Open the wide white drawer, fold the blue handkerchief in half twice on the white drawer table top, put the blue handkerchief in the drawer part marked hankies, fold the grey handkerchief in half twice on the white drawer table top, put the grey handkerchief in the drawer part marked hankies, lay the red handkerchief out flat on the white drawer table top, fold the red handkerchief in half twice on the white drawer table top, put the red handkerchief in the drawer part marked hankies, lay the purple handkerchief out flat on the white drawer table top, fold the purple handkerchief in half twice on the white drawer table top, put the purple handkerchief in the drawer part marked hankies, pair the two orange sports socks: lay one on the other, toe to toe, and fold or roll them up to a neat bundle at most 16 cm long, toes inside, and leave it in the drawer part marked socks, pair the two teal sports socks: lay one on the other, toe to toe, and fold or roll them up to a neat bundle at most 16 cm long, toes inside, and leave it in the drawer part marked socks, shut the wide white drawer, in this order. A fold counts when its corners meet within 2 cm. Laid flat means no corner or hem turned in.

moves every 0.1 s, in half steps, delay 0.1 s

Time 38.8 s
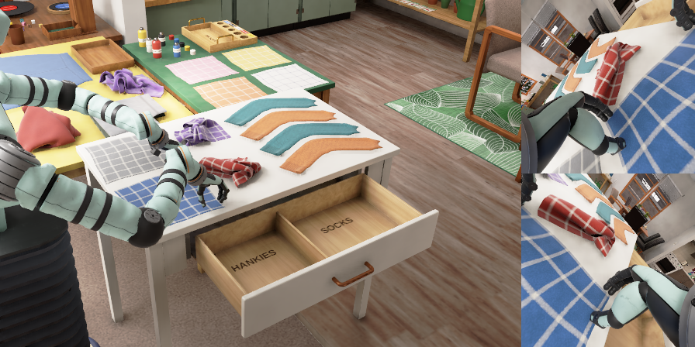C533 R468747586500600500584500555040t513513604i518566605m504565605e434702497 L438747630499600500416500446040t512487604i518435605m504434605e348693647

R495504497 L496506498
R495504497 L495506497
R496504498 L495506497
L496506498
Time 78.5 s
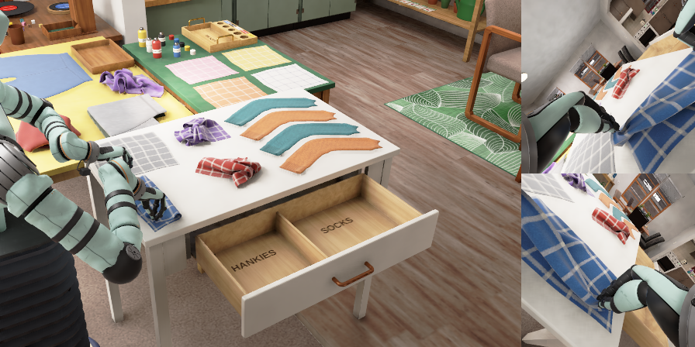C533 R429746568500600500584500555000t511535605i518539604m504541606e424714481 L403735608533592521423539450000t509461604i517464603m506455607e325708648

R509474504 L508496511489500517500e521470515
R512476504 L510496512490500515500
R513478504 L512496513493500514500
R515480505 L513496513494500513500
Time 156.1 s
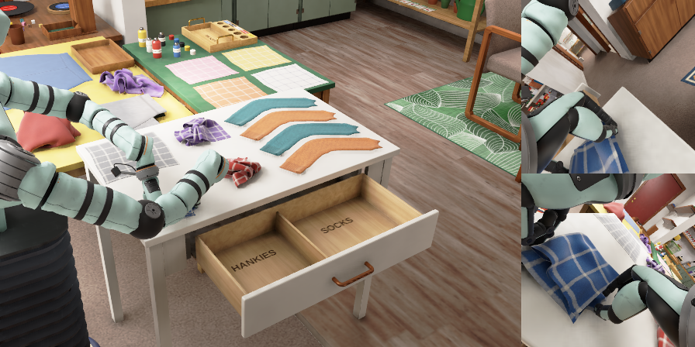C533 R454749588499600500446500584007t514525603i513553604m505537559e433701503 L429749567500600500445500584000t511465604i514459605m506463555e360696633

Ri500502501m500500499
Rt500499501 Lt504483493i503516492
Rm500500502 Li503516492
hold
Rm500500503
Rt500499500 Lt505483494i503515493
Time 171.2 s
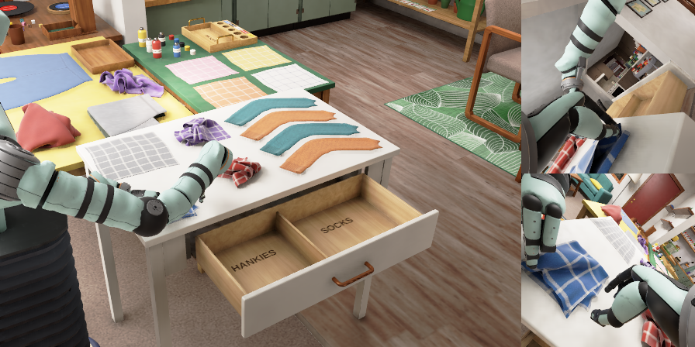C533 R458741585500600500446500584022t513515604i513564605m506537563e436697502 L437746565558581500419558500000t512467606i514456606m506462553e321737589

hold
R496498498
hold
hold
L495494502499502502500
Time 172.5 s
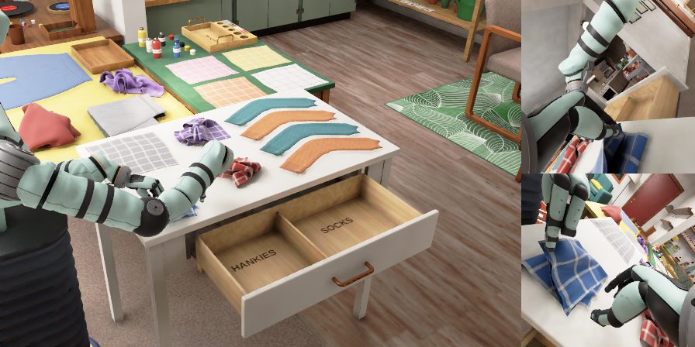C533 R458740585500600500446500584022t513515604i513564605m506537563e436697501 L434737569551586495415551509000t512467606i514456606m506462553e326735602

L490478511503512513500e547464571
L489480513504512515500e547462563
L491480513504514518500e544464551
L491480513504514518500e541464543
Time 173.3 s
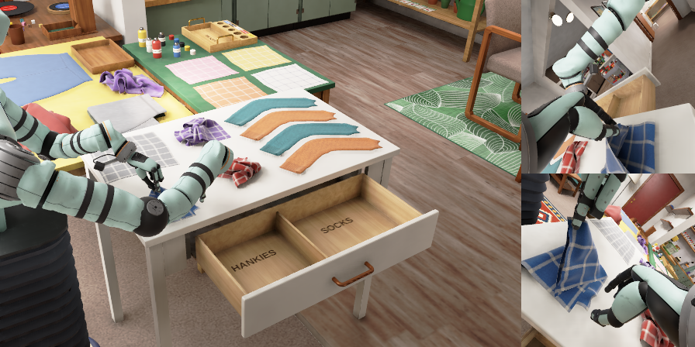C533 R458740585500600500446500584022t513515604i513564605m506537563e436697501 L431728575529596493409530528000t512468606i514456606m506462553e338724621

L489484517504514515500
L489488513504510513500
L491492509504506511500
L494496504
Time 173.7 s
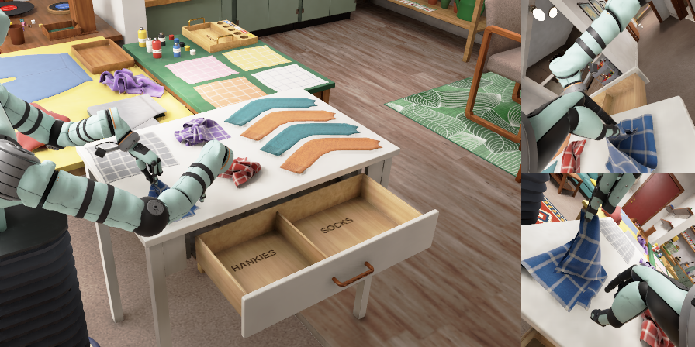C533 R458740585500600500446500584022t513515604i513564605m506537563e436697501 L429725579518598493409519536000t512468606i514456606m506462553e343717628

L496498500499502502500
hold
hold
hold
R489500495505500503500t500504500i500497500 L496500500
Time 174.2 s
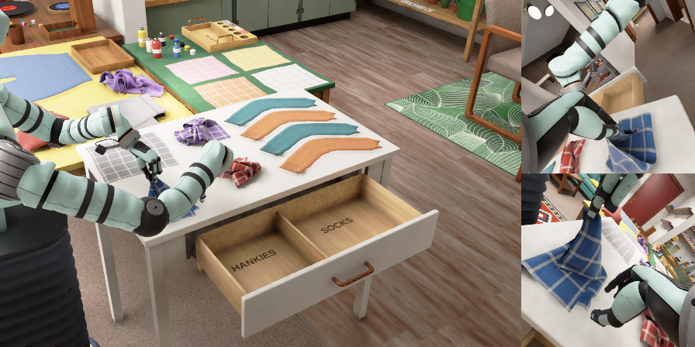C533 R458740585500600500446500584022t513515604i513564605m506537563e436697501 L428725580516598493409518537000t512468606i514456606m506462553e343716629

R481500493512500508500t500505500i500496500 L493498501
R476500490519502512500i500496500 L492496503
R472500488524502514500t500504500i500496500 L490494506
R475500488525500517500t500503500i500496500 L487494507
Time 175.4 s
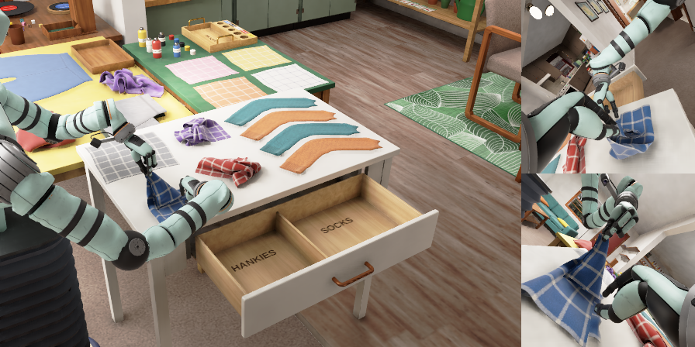C533 R449742582469583547455444569007t513525604i513553605m505537562e424715491 L423723586516598494409517537000t512468606i514456606m506462553e338715635

R497518496513500506500 L489500508
R495510497507500504500
R495502497 L496500500
hold
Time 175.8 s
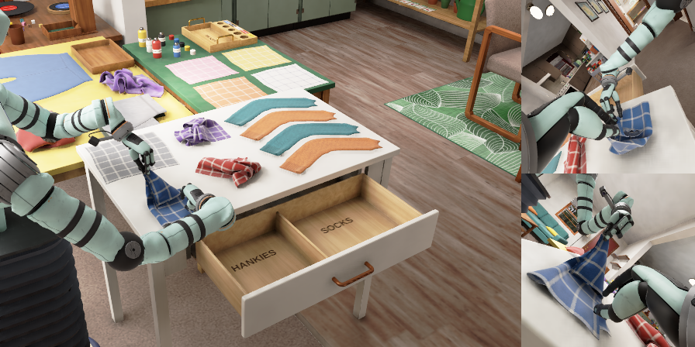C533 R449745582465577554458436564009t513524605i513554606m505537563e422716493 L422723588516598494409517537000t512468606i514456606m506462553e337715635

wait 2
R496500498
R496502498
hold
R495502497
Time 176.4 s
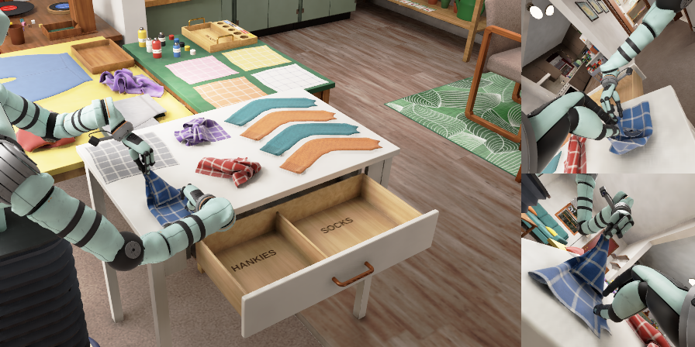C533 R449746582465577554458436564009t513524605i513555606m505537563e422716493 L422723588516599494409517537000t512468606i514456606m506462553e337715636

R495502497
R495502497
R496502498
R496504498
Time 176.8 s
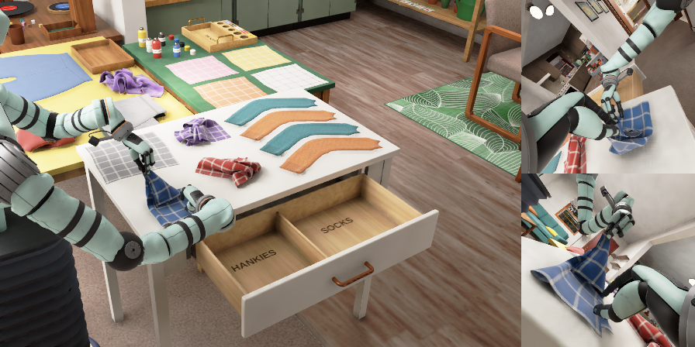C533 R449746582465577554458436564009t513524605i513555606m505537563e422716493 L422723588516599494409517537000t512468606i514456606m506462553e337715636

R500504491
R504502484
R505502480
R508504479
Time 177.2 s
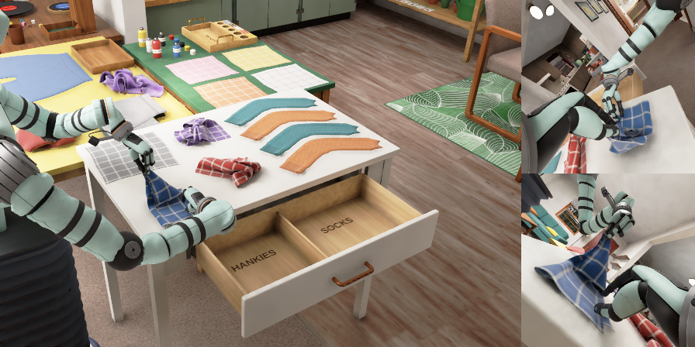C533 R450747581465577554458436564007t513526604i513555606m505537563e422716493 L422723588516599494409517537000t512468606i514456606m506462553e337715636

R508504479t499497500
R505504480
R505502480t499494501
R506502479t499493501
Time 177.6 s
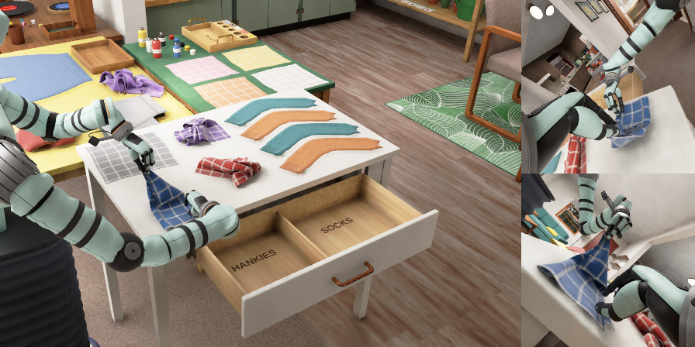C533 R452748577465576554458436564005t513528603i513555606m505537563e423716492 L422723588516599494409517537000t512468606i514456606m506462553e337715636

R508502479t499492501
R507502481
R505502480t499491502
R505502480t500490502
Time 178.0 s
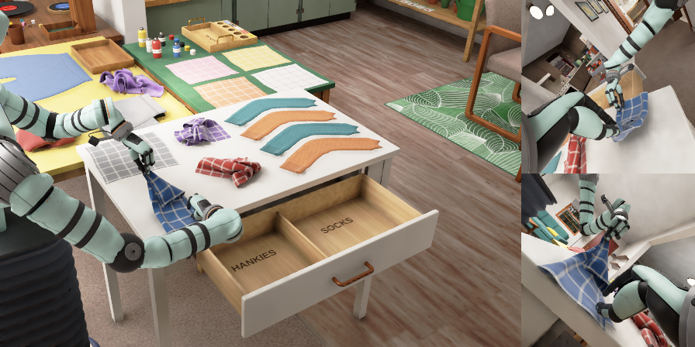C533 R455748573465576554458436564005t513528603i513555606m505537563e424715490 L422723588516599494409517537000t512468606i514456606m506462553e337715636

R502502487
Rt500489502
R495502497t500488503
Rt499487503
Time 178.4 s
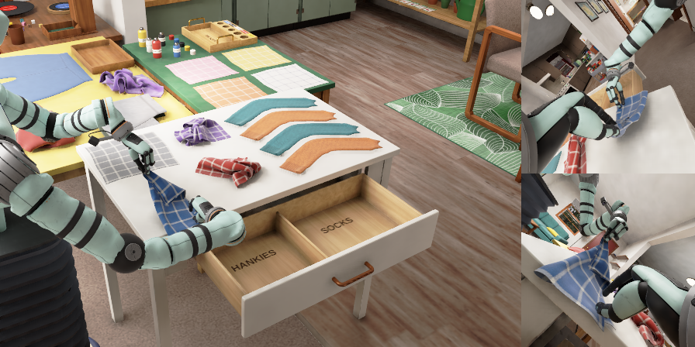C533 R456748571465577554458436564006t513527603i513555606m505537563e424714489 L422723588516599494409517537000t512468606i514456606m506462553e337715636

hold
Rt499486502
hold
Rt500485502
L500502496
Rt500484502 L504506488
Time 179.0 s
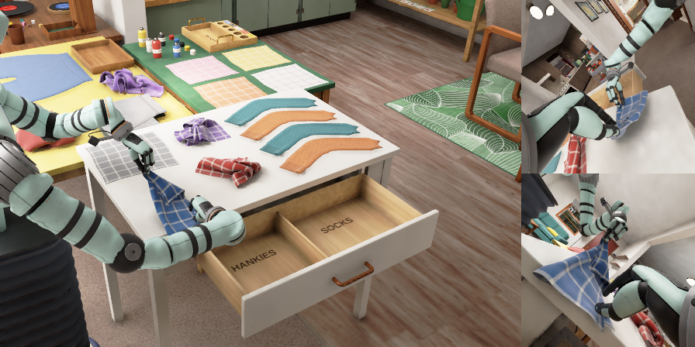C533 R456747571465577554458436564006t513527604i513555606m505537563e424714489 L422723588516599494409517537000t512468606i514456606m506462553e337715635

L506510483
Rt499483501 L509512482
L509514482
Rt499482501 L509512482
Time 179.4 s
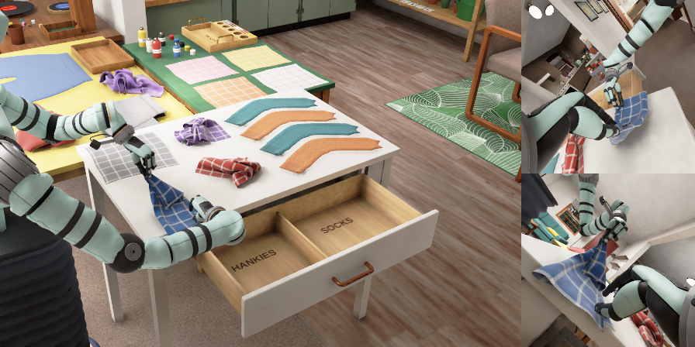C533 R456747571465577554458436564007t513526604i513555606m505537563e424714489 L424725585516599494409517537000t512468606i514456606m506462553e339716633

L506510483
L503506490
Rt500482502
hold
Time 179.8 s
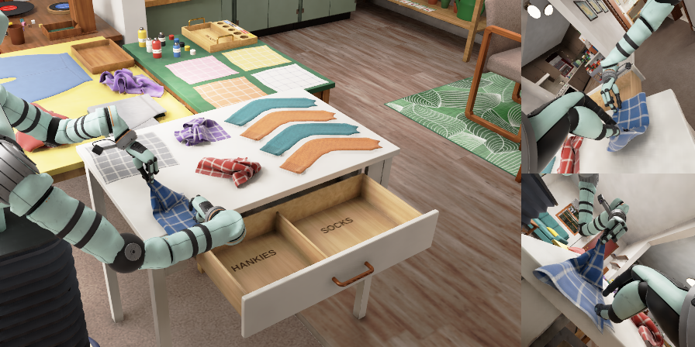C533 R456747571465577554458436564008t513525604i513555606m505537563e424714489 L425726582516599494409517537000t512468606i514456606m506462553e340717631

hold
R498492495502500501500 L497502496
R501486489503500504500
R507490481503500504500t499486501
R515496474t499491500e514482538
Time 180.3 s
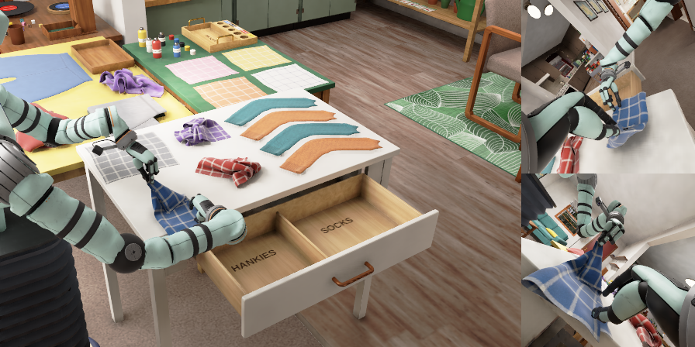C533 R457745570464575555459434563017t513516606i513555606m505537563e425713488 L426727582516599494409517537000t512468606i514456606m506462553e340717631

R521500468t499497500e517478542
R520502465t500511499e522472542
R514508471t501514499e523470547
R505518480500500500500t501512499e521470553
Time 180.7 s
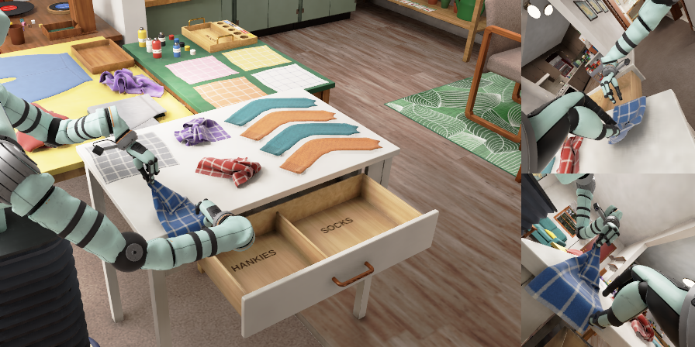C533 R462745564464575556460434563021t512512606i513555606m505537563e426713490 L426727582516599494409517537000t512468606i514456606m506462553e340717631

R499520488e522468555
R495516493e520468555
R488508496e518470545
Re518472536
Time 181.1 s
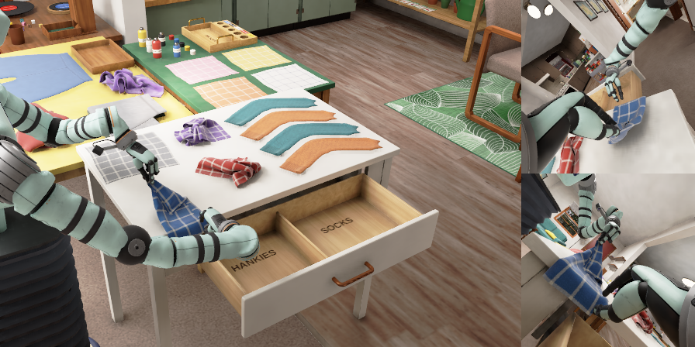C533 R465751561463574556460433562010t513523605i513555606m505537563e426712495 L426727582516599494409517537000t512468606i514456606m506462553e340717631

hold
hold
hold
R484496505
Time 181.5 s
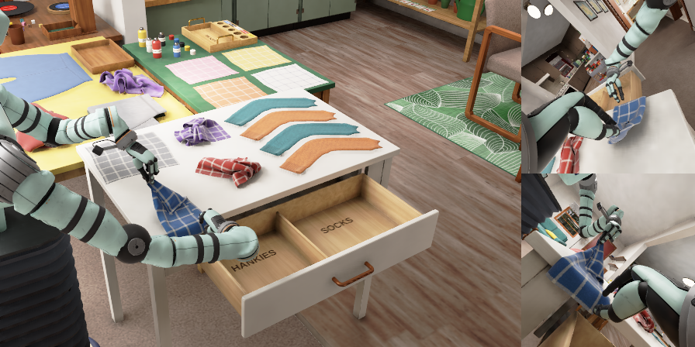C533 R464751561463575556460433563010t513523605i513555606m505537563e426712495 L426727582516599494409517537000t512468606i514456606m506462553e340717631

R479498514
R478498518
R479494516
R482494509500502500500
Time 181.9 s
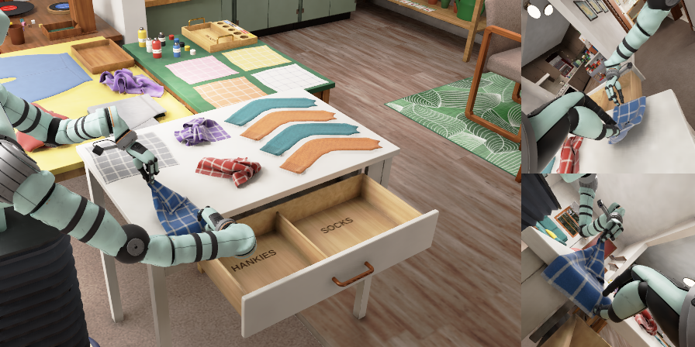C533 R462751565463575556459433563010t513523605i513555606m505537563e425713496 L426727582516599494409517537000t512468606i514456606m506462553e340717631

hold
hold
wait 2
L495500502
R491494496 L493500505
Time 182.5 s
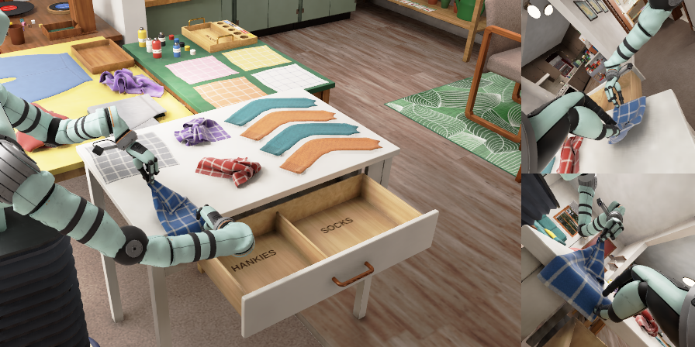C533 R462751566464575556460433563010t513523605i513555606m505537563e424714496 L426727582516599494409517537000t512468606i514456606m506462553e340717631

R491494496501500498500 L492502507
R493494496 L491502509
R493494496 L490502511
R491494496 L492502512
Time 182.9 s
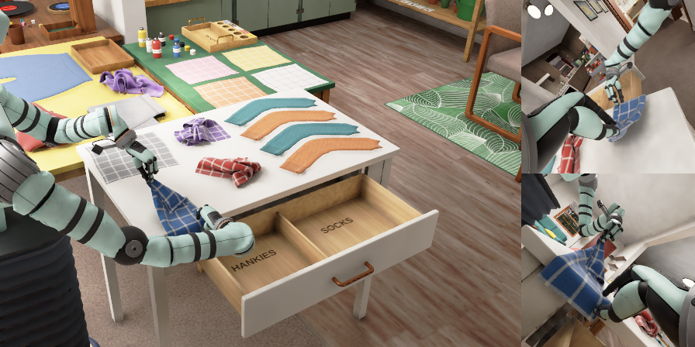C533 R462751566464574556459433562010t513523605i513555606m505537563e424713496 L425727584516599494409517537000t512468606i514456606m506462553e339717632

R491494496 L492502512
L490502511
R494494495 L490502511
L490502511
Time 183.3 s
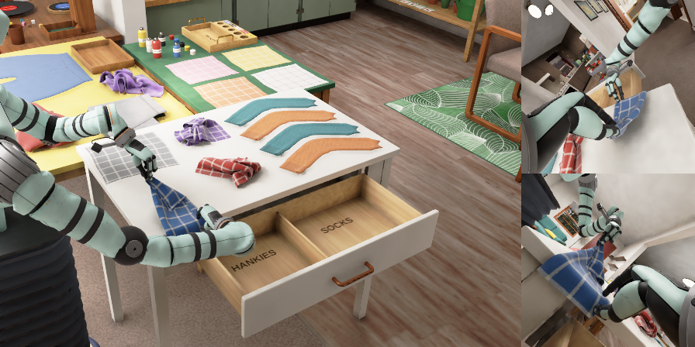C533 R462750565464574556459433562010t513523605i513555606m505537563e425713495 L423727587516599494409517537000t512468606i514456606m506462553e336717634

R491494496502500501500 L490502511
R491494496 L491502509
L492502507
L493502505
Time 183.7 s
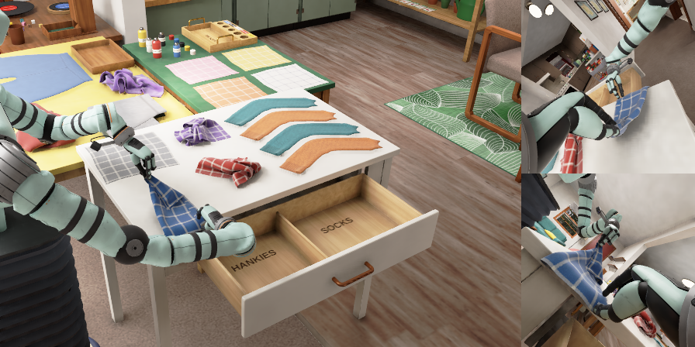C533 R462750565463574557460433562010t513523605i513555606m505537563e425713496 L422727589516599494409517537000t512468606i514456606m506462553e334716635

hold
hold
hold
R491496496
R490498493503504499500t500498500i500503500 L497500496
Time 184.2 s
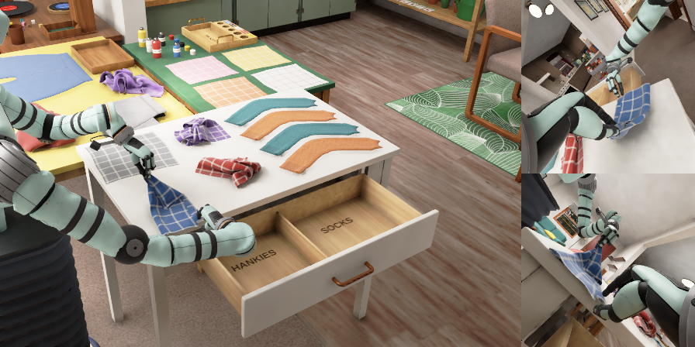C533 R462750565463574557460432562010t513523605i513555606m505537563e425713496 L422728590516599494409517537000t512468606i514456606m506462553e333716636

R488500492505508503500 L498500495498500499500
R488502492511512505500 L499502493
R487504491513514506500 L500502491
R484504492513514506500t500499500 L501502489
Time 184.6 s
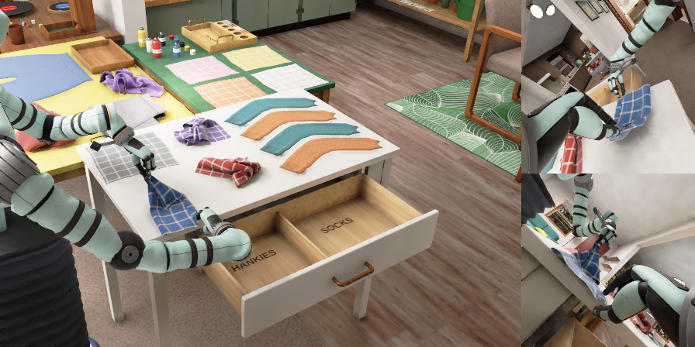C533 R462751564465569563466428560013t513522605i513557606m505537563e423716493 L422728589516598493409518537000t512468606i514456606m506462553e334717635

R483502494513514506500 L501502489
R483500498513514506500 L501502489
R481500502511514505500 L502500487
R480498504507510504500 L501500489
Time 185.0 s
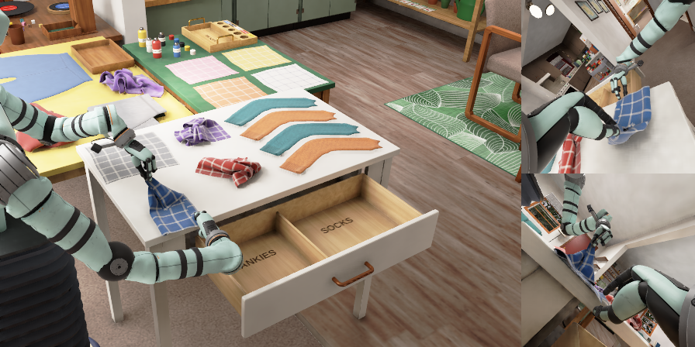C533 R460751564469562572475421557013t513521605i513557606m505537563e417721490 L423728587516598493409518537000t512468606i514456606m506462553e335717634

R485496504504506502500 L499500493
R490496502503504499500
hold
L496502498
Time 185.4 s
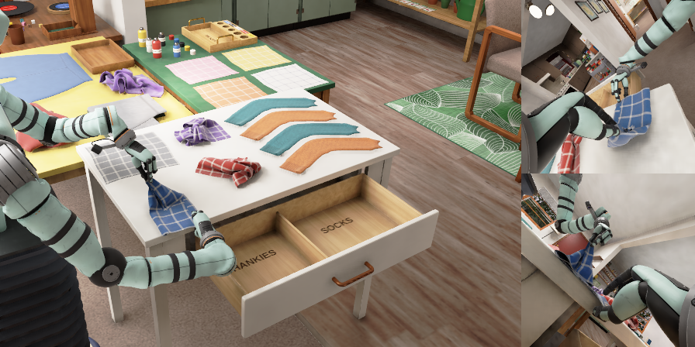C533 R458751565472559576478420555013t513521605i513557606m505537563e412724489 L424728586516598493409518537000t512468606i514456606m506462553e336717633

hold
Rt500504500i500495500
R497496496501500503500t500506500i500493500
R498496495501498503500i500493500
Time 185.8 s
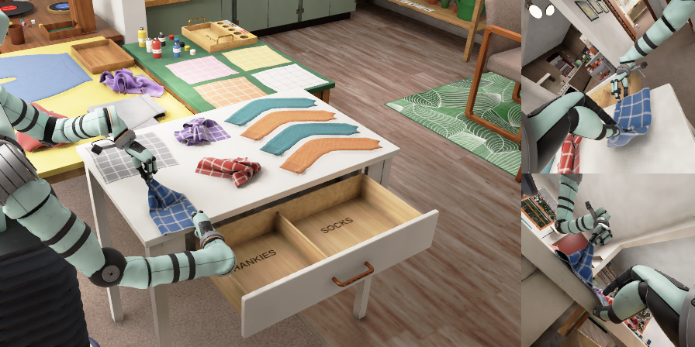C533 R458751565472559576479419555009t513524605i513554606m505537563e412724489 L424728586516598493409518537000t512468606i514456606m506462553e336717633

Rt500505500i501492500
R496498498t500505500i501493500
Rt500505500i501492499
Rt500505500i501492498
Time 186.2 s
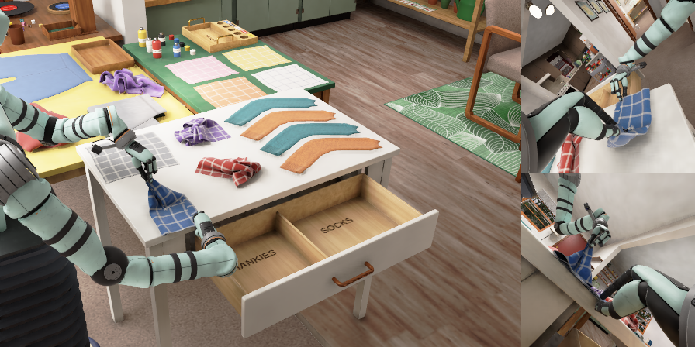C533 R459751564471558576479419555000t513529605i514547606m505537563e413724489 L424728586516598493409518537000t512468606i514456606m506462553e336717633

Rt500505500i501493498
Rt500506499
Rt500507499
Ri500498499
Rt500509497i501491497m500500499
Rt501515494i502485494m500500497
Rt502519492i504480491
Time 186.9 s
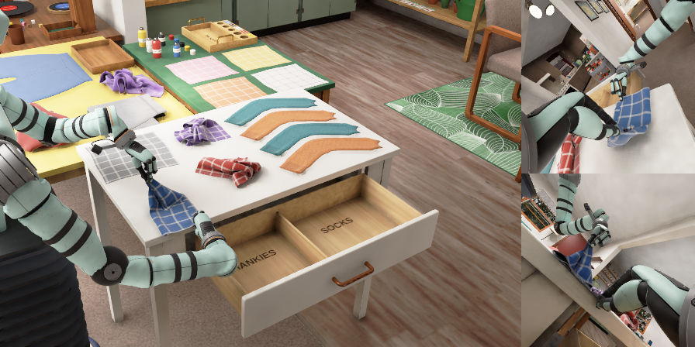C533 R459751564471558576479419555000t513533605i514544606m505537562e413724489 L424728586516598493409518537000t512468606i514456606m506462553e336717633

Rm500500497
Rm500500497
R496498498498500499500t504517493i503483492
R493490501495498497500t505517493i503483492m500500497
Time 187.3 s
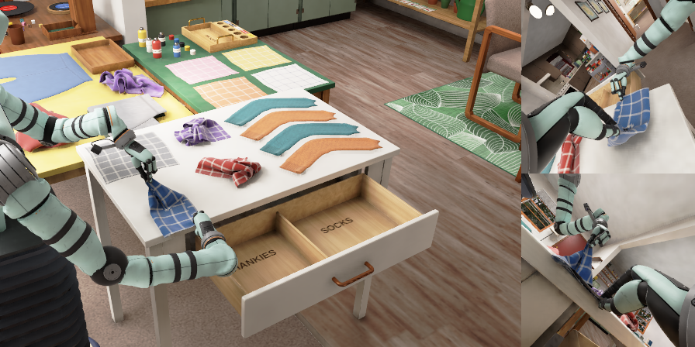C533 R458750564471558576479419555000t509535604i514542605m505537559e413724489 L423728586516598493409518537000t512468606i514456606m506462553e336717633

R492484503489496495500 L498500499
R491480500487496496500m500500497
R491478500487496494500
R490478502487494494500m500500498
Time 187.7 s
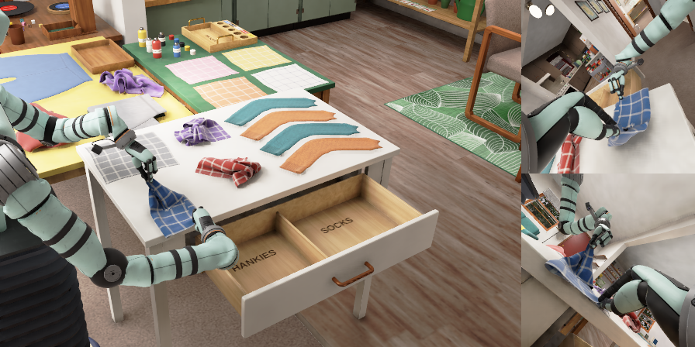C533 R458748565470564570476424560000t508536604i515539604m505537556e413724487 L424728586516598493409518537000t512468606i514456606m506462553e336717633

R492480503489494495500m500501498
R495488502493498496500
hold
hold
